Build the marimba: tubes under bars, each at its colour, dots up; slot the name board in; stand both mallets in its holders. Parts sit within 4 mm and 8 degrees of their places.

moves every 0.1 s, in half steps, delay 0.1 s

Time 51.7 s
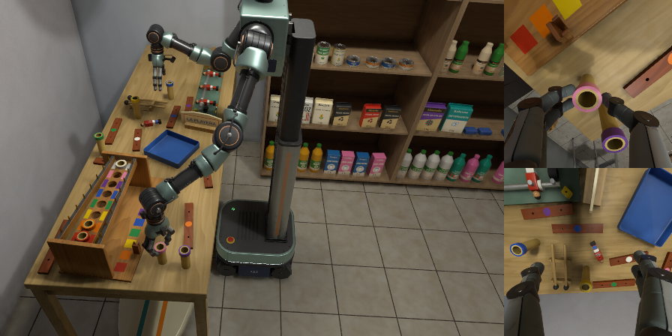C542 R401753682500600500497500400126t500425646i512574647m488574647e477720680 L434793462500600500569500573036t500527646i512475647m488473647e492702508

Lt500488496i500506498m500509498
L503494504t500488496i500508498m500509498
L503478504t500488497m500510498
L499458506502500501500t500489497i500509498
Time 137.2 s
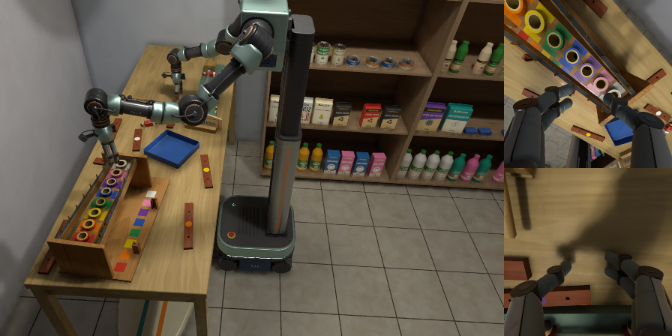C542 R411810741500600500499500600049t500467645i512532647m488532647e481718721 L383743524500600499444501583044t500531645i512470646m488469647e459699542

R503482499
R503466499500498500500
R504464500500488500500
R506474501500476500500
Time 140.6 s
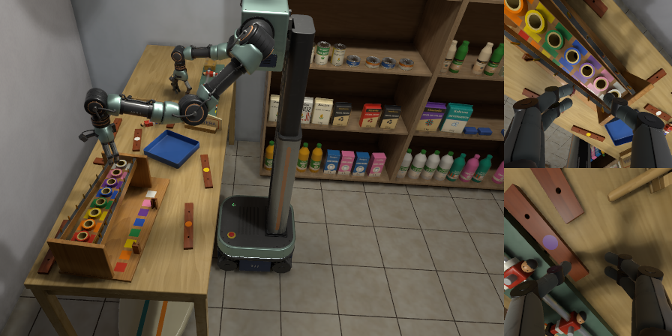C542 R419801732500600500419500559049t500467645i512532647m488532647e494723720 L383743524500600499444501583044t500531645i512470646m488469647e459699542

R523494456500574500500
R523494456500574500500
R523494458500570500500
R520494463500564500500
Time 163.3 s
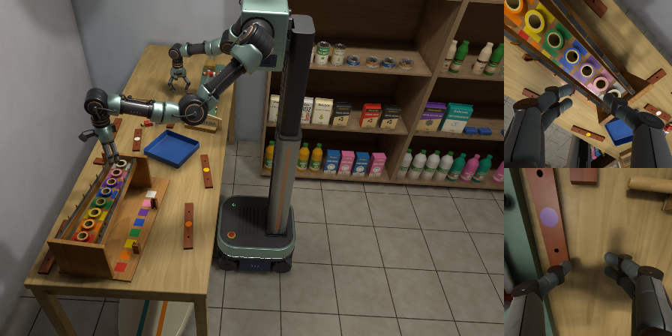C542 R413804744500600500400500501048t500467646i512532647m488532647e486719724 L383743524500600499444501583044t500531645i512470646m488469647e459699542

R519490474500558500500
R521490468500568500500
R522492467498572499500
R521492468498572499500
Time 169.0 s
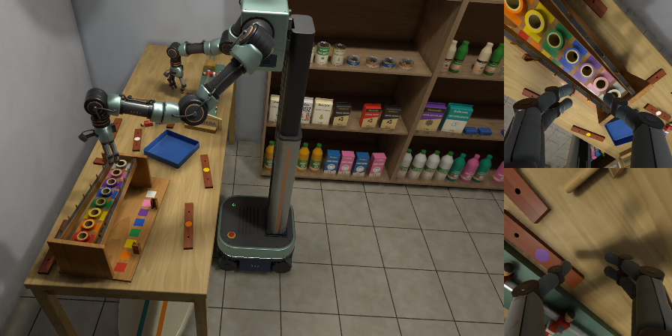C542 R411801742500600500419500559048t500467646i512532646m488532647e485719723 L383743524500600499444501583044t500531645i512470646m488469647e459699542

R504494505500430500500
R505494503500434500500
R503496504500446500500
R503502504500460500500
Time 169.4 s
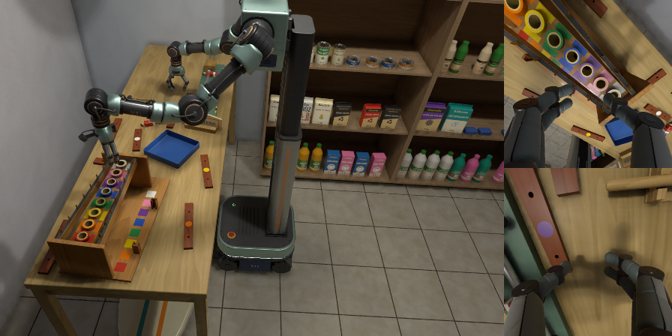C542 R411800743500600500401500512048t500467646i512532646m488532647e486719724 L383743524500600499444501583044t500531645i512470646m488469647e459699542

R501512503500476500500
R500520500
R501514498
hold
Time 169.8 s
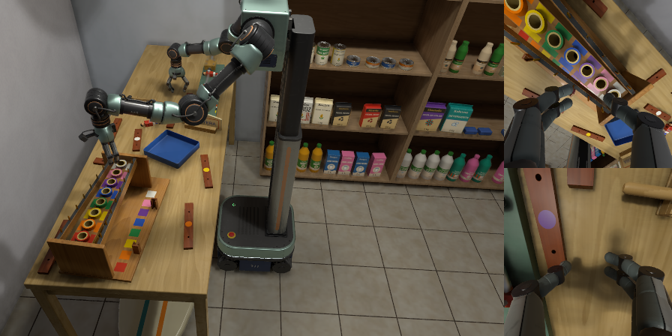C542 R411804743500600500400500497048t500467646i512532646m488532647e484718723 L383743524500600499444501583044t500531645i512470646m488469647e459699542

hold
hold
hold
R505494496500512500500
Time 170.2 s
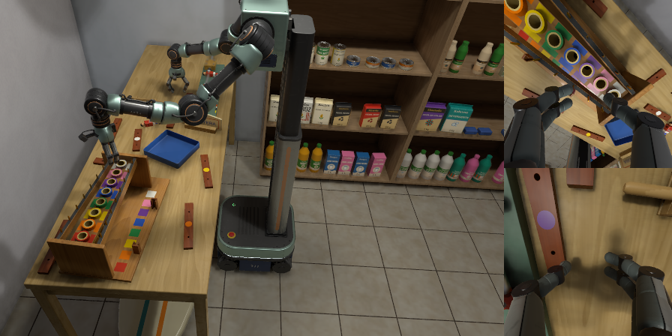C542 R411804743500600500400500497048t500467646i512532646m488532647e484718723 L383743524500600499444501583044t500531645i512470646m488469647e459699542

R507492490500526500500
R515490481500542500500
R520490475499558497500
R524490472499566497500
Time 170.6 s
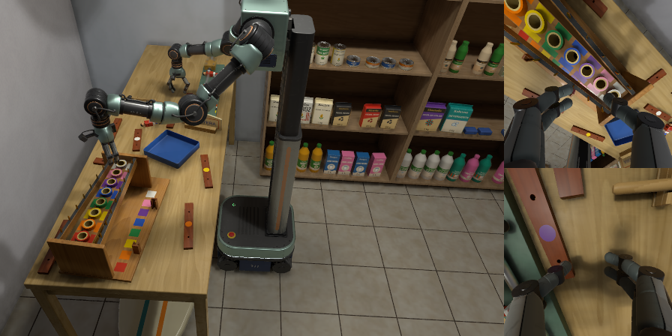C542 R413802740500600500402500521048t500467646i512532646m488532647e487720723 L383743524500600499444501583044t500531645i512470646m488469647e459699542

R525490470500572500500
R525492470502574501500
R525494470500574500500
R525494470500574500500
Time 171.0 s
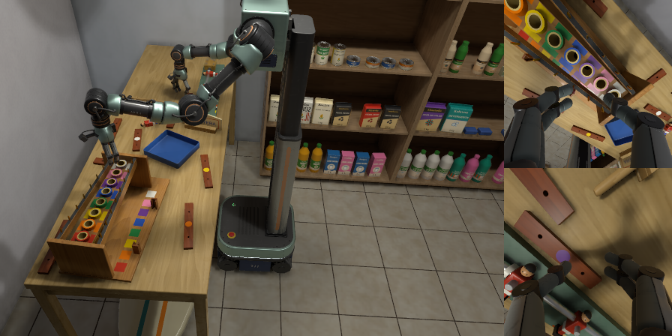C542 R418801734501600500427500568048t500467646i512532646m488532647e493723721 L383743524500600499444501583044t500531645i512470646m488469647e459699542

R525494470500574500500
R524492472500570500500
R523492474500566500500
R518496478500554500500
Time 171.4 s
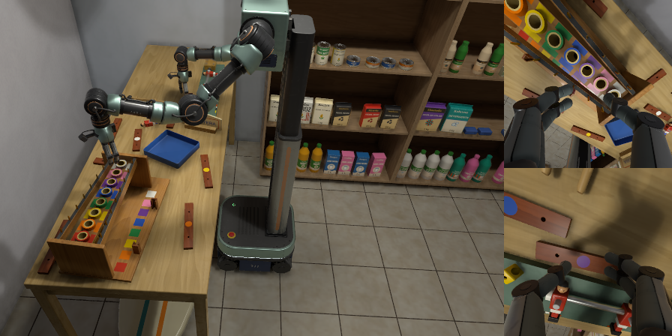C542 R423800727500600500473500596048t500467646i512532646m488532647e500725719 L383743524500600499444501583044t500531645i512470646m488469647e459699542

R513504484502538501500
R509514491500522500500
R504520497
R502514501
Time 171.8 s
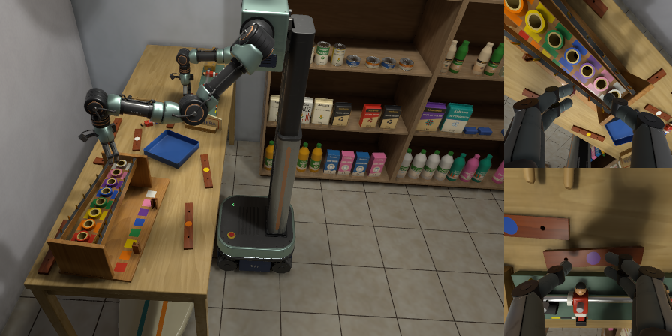C542 R425802724500600500497500600048t500467646i512532646m488532647e503727717 L383743524500600499444501583044t500531645i512470646m488469647e459699542

R500504500
hold
hold
hold
R502514501
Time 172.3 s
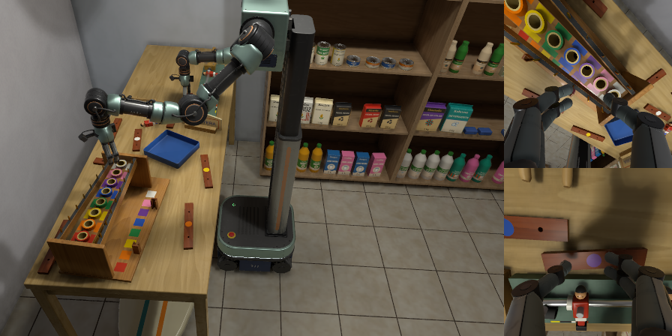C542 R425803724500600500497500600048t500467646i512532646m488532647e502727716 L383743524500600499444501583044t500531645i512470646m488469647e459699542

R500528500501502503500
R500526500
R503518499
R503510499
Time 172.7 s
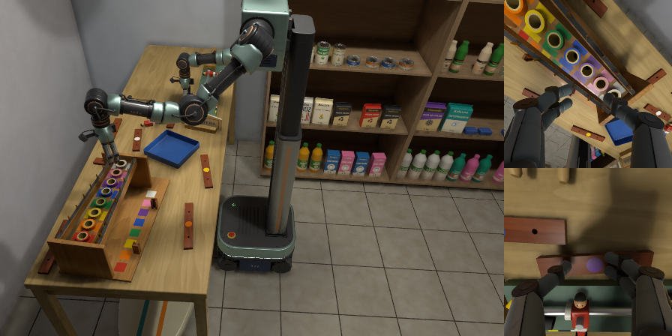C542 R424808724499600500498500600048t500467646i512532646m488532647e501727715 L383743524500600499444501583044t500531645i512470646m488469647e459699542

hold
Rt500500499
hold
R501504503
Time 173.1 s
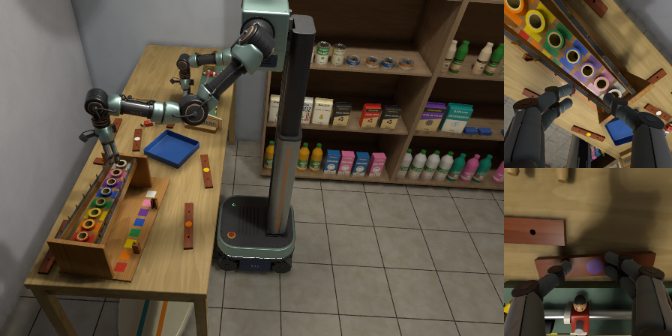C542 R425808724499600500498500600048t500467646i512532646m488532646e501727715 L383743524500600499444501583044t500531645i512470646m488469647e459699542

R500504513
R497502528
R494502542i500501501m500502501
R489502551t500500501m500503501
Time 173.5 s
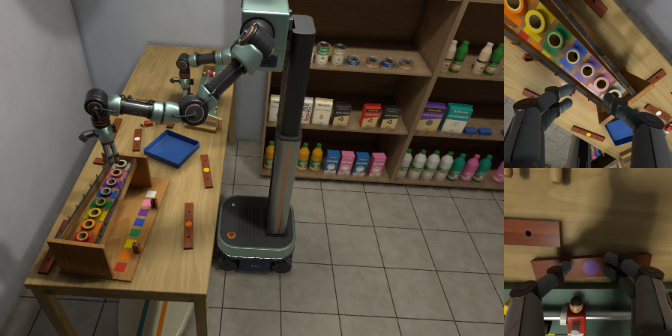C542 R424808727499600500498500600046t500467645i512531646m488529646e500726716 L383743524500600499444501583044t500531645i512470646m488469647e459699542

R488502552m500504501
R486502552
R480502542t500502500m500505501
R471502532m500505501
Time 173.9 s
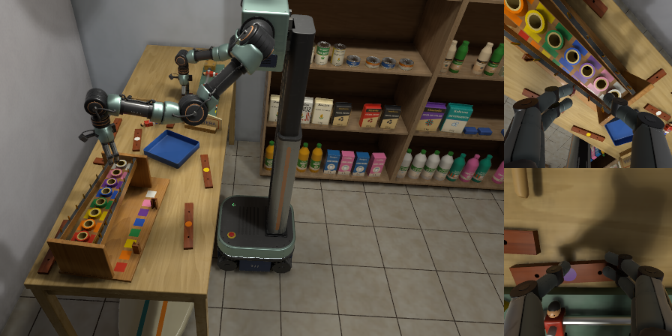C542 R421808737499600500498500600049t500465646i512532647m488530646e495723721 L383743524500600499444501583044t500531645i512470646m488469647e459699542

R462502516m500506502
R456502506
R462498500m500501500
R476496498m500498499
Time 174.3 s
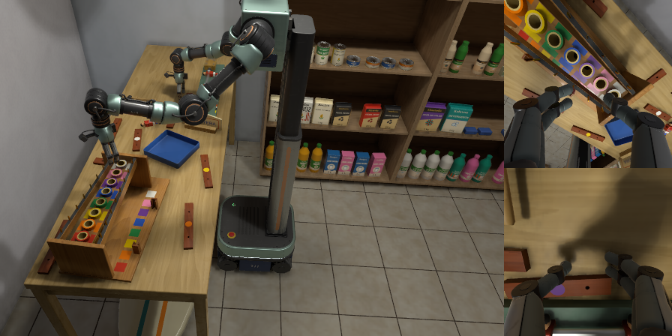C542 R413809741499600500498500600049t500467646i512532647m488535648e484719721 L383743524500600499444501583044t500531645i512470646m488469647e459699542

R491496500m500497499
hold
hold
hold
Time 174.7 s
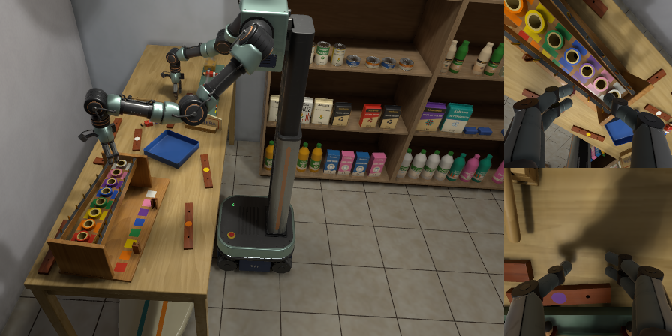C542 R409809741499600500498500600048t500467646i512532647m488532647e480717720 L383743524500600499444501583044t500531645i512470646m488469647e459699542

R503484499
R501468498500498500500
R504466500500488500500
R506474501501476498500
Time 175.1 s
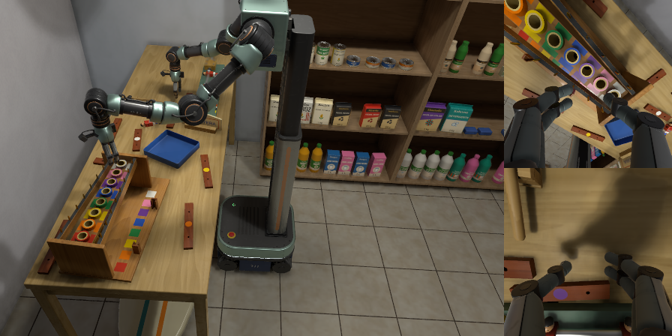C542 R409806741499600500497500600048t500467646i512532647m488532647e482718721 L383743524500600499444501583044t500531645i512470646m488469647e459699542

R505484503501458498500
R504492505500442500500
R505494503498434499500
R505494503498428499500
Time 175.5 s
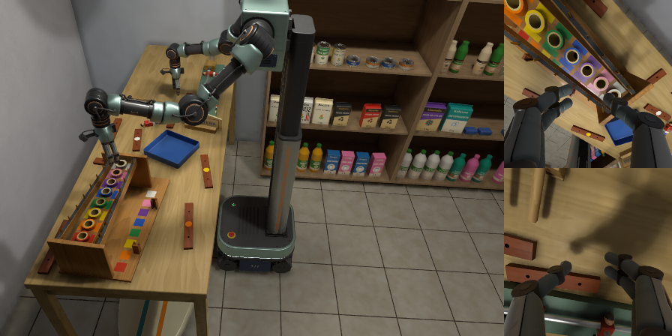C542 R410802741500600501468499595048t500467646i512532647m488532647e484719722 L383743524500600499444501583044t500531645i512470646m488469647e459699542

R505494503500426500500
R507494504500426500500
R506494506500426500500
R504494505500428500500
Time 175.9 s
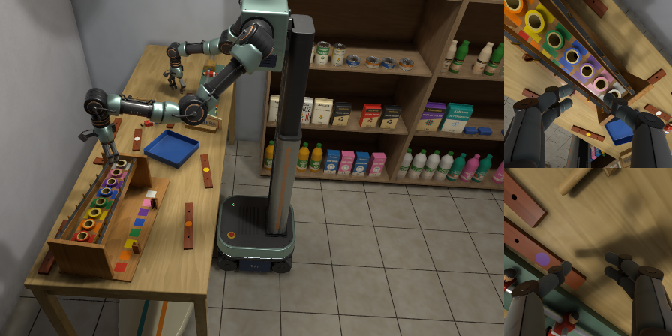C542 R411801742500600500423500564048t500467646i512532647m488532647e485719723 L383743524500600499444501583044t500531645i512470646m488469647e459699542

R504494505500428500500
R503494504500434500500
R504498502500448500500
R504502502500460500500
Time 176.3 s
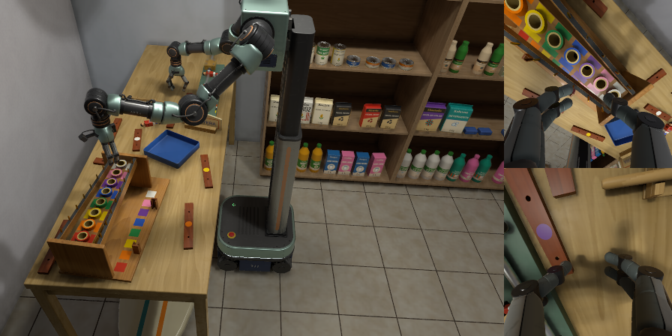C542 R411800743500600500401500516048t500467646i512532647m488532647e485719724 L383743524500600499444501583044t500531645i512470646m488469647e459699542

R503512504500476500500
R499520502
R500514500
R503502499500500500500
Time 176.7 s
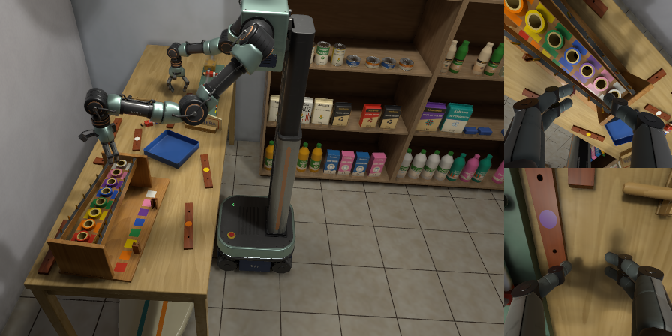C542 R411803743500600500400500497048t500467646i512532647m488532647e484718723 L383743524500600499444501583044t500531645i512470646m488469647e459699542

R503498499
hold
hold
hold
R505494496500512500500
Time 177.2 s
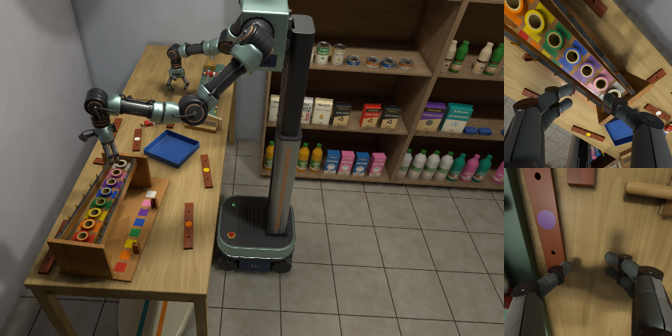C542 R411804743500600500400500497048t500467646i512532647m488532647e483718723 L383743524500600499444501583044t500531645i512470646m488469647e459699542

R509492491500526500500
R516490483500542500500
R520490475500558500500
R523490469500570500500
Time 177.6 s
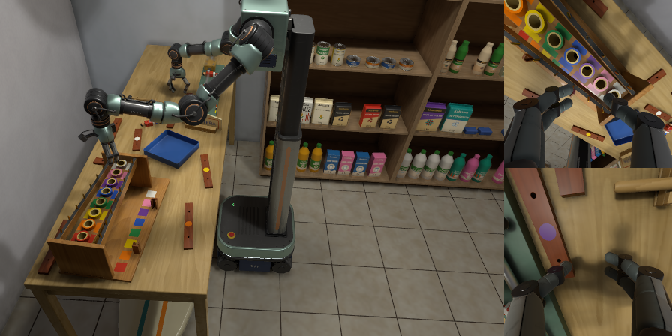C542 R413802741500600500402500521048t500467646i512532647m488532647e486719723 L383743524500600499444501583044t500531645i512470646m488469647e459699542

R525492470500572500500
R526492468500574500500
R525492470500574500500
R525492470500574500500
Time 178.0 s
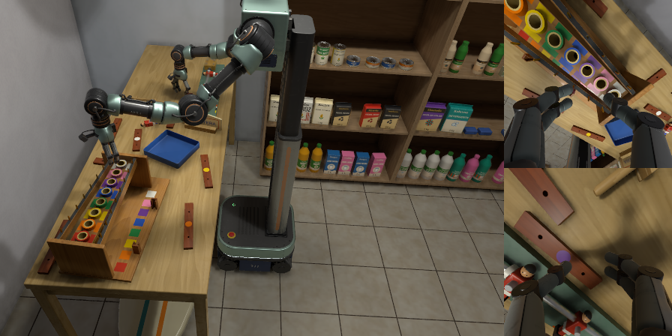C542 R418801734501600500427500569048t500467646i512532647m488532647e493723721 L383743524500600499444501583044t500531645i512470646m488469647e459699542

R525494470500572500500
R522494471500570500500
R520494475500566500500
R518496478500554500500
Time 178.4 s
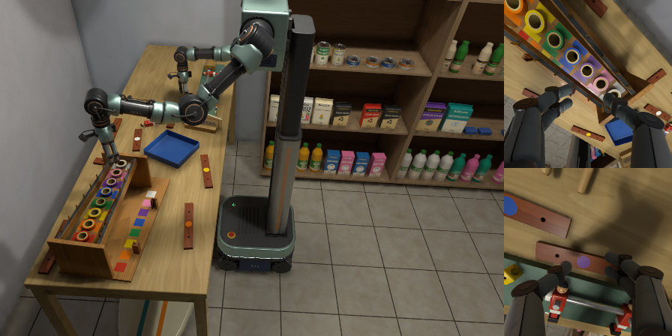C542 R422800727500600500472500596048t500467646i512532647m488532647e500725719 L383743524500600499444501583044t500531645i512470646m488469647e459699542

R515502485499540502500
R509514491499522502500
R504520497500508500500
R501514498
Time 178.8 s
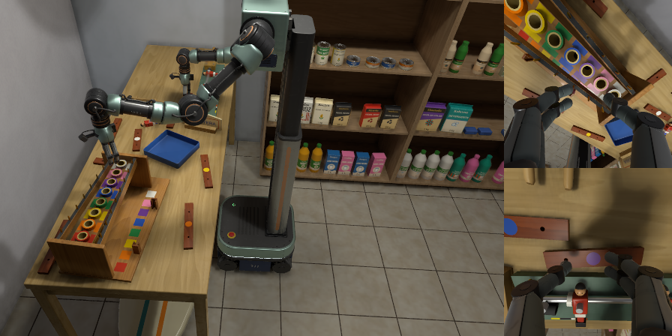C542 R425801724500600500496500600048t500467646i512532647m488532647e503727717 L383743524500600499444501583044t500531645i512470646m488469647e459699542

R500504500
hold
hold
hold
R502514501
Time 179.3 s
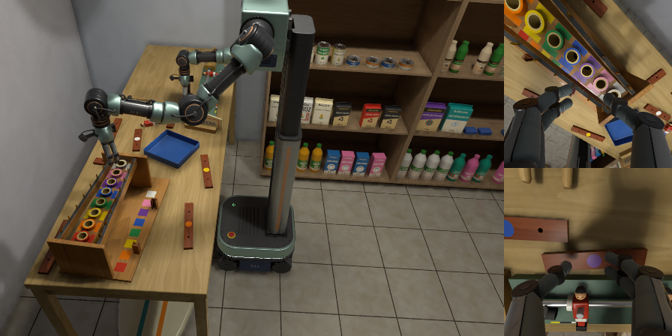C542 R425803724500600500497500600048t500467646i512532647m488532647e502727716 L383743524500600499444501583044t500531645i512470646m488469647e459699542

R502528501
R502526501
R502518501
hold
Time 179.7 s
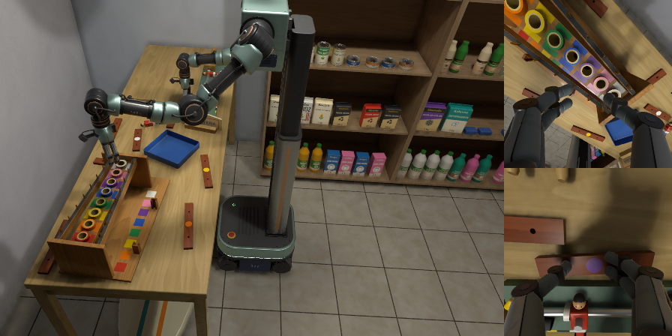C542 R425808725500600500497500600048t500467646i512532647m488532647e501727715 L383743524500600499444501583044t500531645i512470646m488469647e459699542

R503504499
hold
hold
R502504501t500499500
R500504513
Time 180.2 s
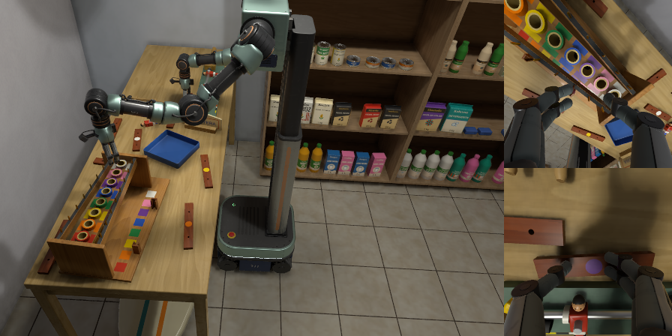C542 R424808725500600501497499600047t500467646i512532647m488532647e500727715 L383743524500600499444501583044t500531645i512470646m488469647e459699542

R497502528
R491502543i500502500
R490502549m500502500
R489502551t500501500
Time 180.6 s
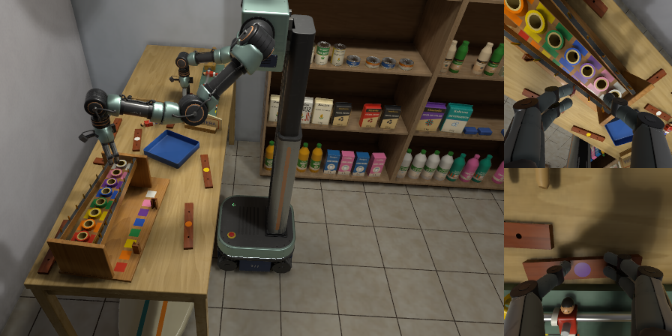C542 R423808731500600500497500600048t500466646i512531647m488530646e498725718 L383743524500600499444501583044t500531645i512470646m488469647e459699542

R486502552m500503501
R478502541t500502500m500503501
R471502530m500504501
R462502516
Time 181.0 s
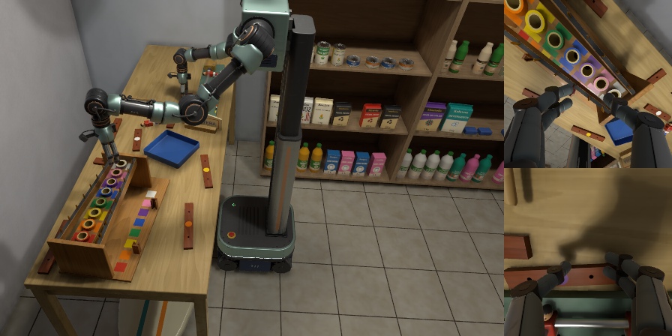C542 R418808740500600500497500600047t500467646i512532647m488530646e492722722 L383743524500600499444501583044t500531645i512470646m488469647e459699542

R459502505i500499500m500505501
R464498499m500501500
R476496498m500499500
R491496500m500498500
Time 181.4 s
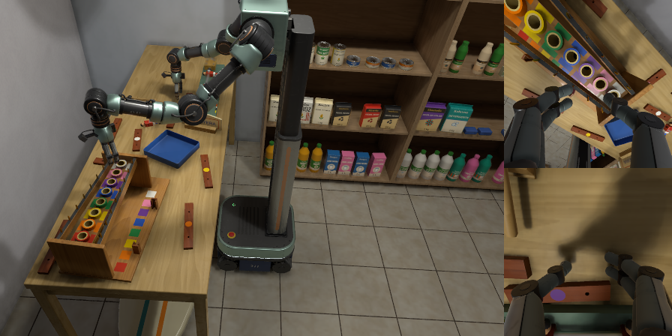C542 R410809741500600500497500600049t500467646i512532647m488534647e481718721 L382743525500600499444501583044t500531645i512470646m488469647e459699542

hold
R503498499
hold
R502496501
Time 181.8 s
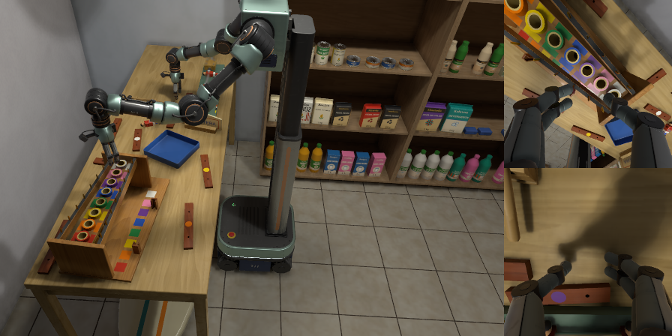C542 R409809741500600500497500600048t500467646i512532647m488532647e479717720 L383743524500600499444501583044t500531645i512470646m488469647e459699542

R502482501
R503470499500498500500
R504468500500490500500
R506474501500478500500
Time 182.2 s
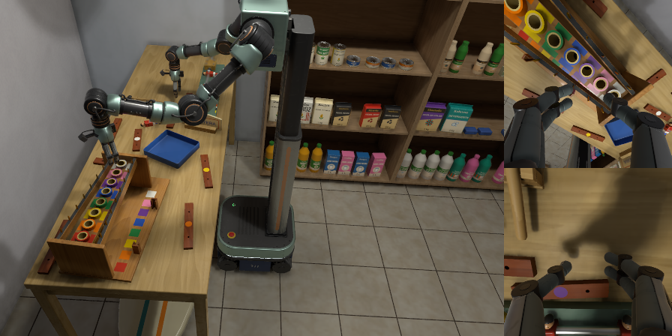C542 R409805741500600500495500600048t500467646i512532647m488532647e481718721 L383743524500600499444501583044t500531645i512470646m488469647e459699542

R507484504500458500500
R505492503500442500500
R504494502500432500500
R505492503500428500500
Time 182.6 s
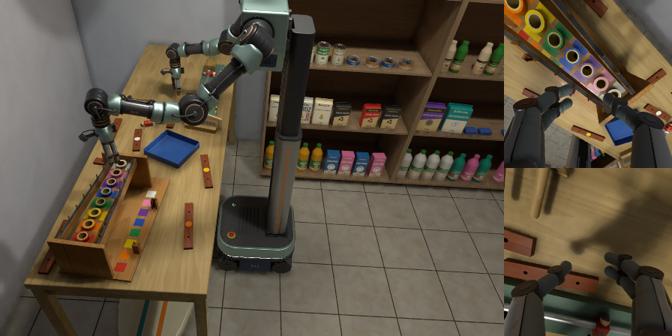C542 R410802741500600500461500592048t500467646i512532647m488532647e483718722 L383743524500600499444501583044t500531645i512470646m488469647e459699542

R506492506500428500500
R506494506500426500500
R504494505500426500500
R505494503500428500500
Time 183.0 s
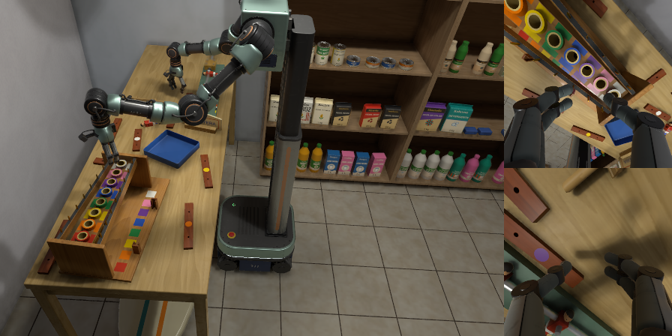C542 R410801742500600500419500558048t500467646i512532647m488532647e485719723 L383743524500600499444501583044t500531645i512470646m488469647e459699542

R504494502500430500500
R503496504498434499500
R503498504498446499500
R503502504500460500500
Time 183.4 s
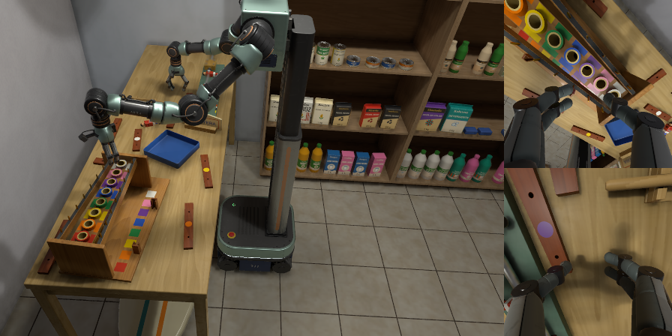C542 R411800743500600500401500511048t500467646i512532647m488532647e485718724 L383743524500600499444501583044t500531645i512470646m488469647e459699542

R504512502501478503500
R502518501
R503514499500498500500
hold
